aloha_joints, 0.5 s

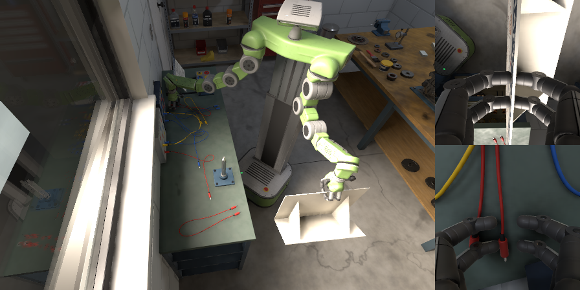R joints 69 40 6 44 145 109 49, 278 -719 1, 0 0 -100, 89 45 0, 23, tips 18 -20 130, 18 19 130, -18 20 130, -18 -19 130. L joints 46 -18 90 45 111 158 -69, 366 493 189, 0 1 -100, 70 72 1, 0, tips 18 13 129, 18 -2 128, -18 -2 129, -18 13 129. Torso joints 707. Base. Camera 1126 437 1250, -48 -41 -78, -64 77 -1
[0.803, -0.312, 1.568, 0.784, 1.942, 2.756, -1.205, 0.00, 0.018, 0.013, 0.129, 0.018, -0.002, 0.128, -0.018, -0.002, 0.129, -0.018, 0.013, 0.129, 1.209, 0.692, 0.102, 0.768, 2.532, 1.896, 0.860, 0.18, 0.018, -0.020, 0.130, 0.018, 0.019, 0.130, -0.018, 0.020, 0.130, -0.018, -0.019, 0.130, 0.707, 0.000, 0.000, 0.000]

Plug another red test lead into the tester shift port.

[0.801, -0.316, 1.572, 0.788, 1.941, 2.757, -1.204, 0.00, 0.018, 0.002, 0.122, 0.018, 0.015, 0.113, -0.018, 0.015, 0.114, -0.018, -0.005, 0.118, 1.203, 0.705, 0.084, 0.750, 2.548, 1.870, 0.879, 0.17, 0.018, -0.019, 0.131, 0.018, 0.020, 0.130, -0.018, 0.020, 0.130, -0.018, -0.019, 0.131, 0.707, 0.000, 0.000, 0.000]
